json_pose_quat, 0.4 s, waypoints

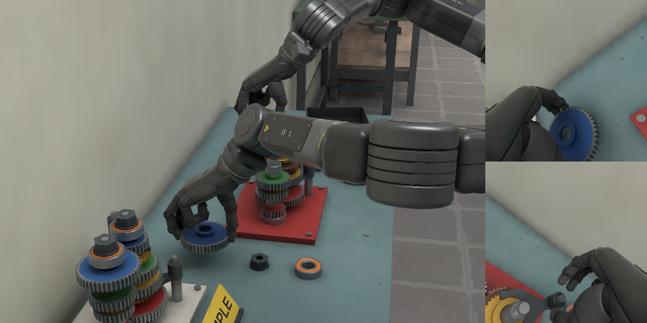R 565 -43 978, -1 -1 -100, 100 0 -1, 31, tips 15 24 125, 24 70 125, 6 70 125, -10 40 66, -21 39 60. L 612 210 877, 0 1 -100, -100 -1 0, 73, tips 15 -4 125, 24 -92 125, 6 -92 126, -10 -43 56, -22 -42 51. Base. Camera 326 1105 1435, 22 -88 -42, -97 -23 -2
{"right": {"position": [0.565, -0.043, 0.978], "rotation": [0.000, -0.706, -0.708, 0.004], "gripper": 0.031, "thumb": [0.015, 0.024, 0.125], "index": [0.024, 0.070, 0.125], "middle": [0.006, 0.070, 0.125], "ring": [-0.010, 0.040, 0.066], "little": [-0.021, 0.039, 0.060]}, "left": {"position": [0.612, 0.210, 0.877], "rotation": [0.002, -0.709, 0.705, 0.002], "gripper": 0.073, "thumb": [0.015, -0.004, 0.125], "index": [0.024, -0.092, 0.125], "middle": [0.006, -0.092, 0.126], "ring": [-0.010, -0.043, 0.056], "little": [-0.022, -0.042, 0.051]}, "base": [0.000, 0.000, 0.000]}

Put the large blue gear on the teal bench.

{"right": {"position": [0.565, -0.044, 0.962], "rotation": [0.000, -0.706, -0.708, 0.003], "thumb": [0.015, 0.023, 0.125], "middle": [0.006, 0.069, 0.125]}, "left": {"position": [0.612, 0.211, 0.838], "rotation": [0.003, -0.710, 0.704, 0.001], "gripper": 0.058, "thumb": [0.017, -0.044, 0.118], "index": [0.022, -0.071, 0.125], "middle": [0.005, -0.074, 0.123], "ring": [-0.010, -0.044, 0.056], "little": [-0.021, -0.041, 0.052]}}
